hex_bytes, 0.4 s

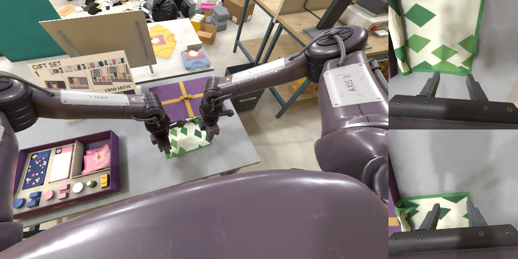R 66 639 340, 0 100 0, 33 0 -94, 53. L -133 635 273, -1 100 0, 33 1 -94, 53. Base. Head -14 60. Camera 688, 0 87 50, 100 0 0

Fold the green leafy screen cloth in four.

80B8589277FC7FF7E18528068799477F18147DE84B800800800800800
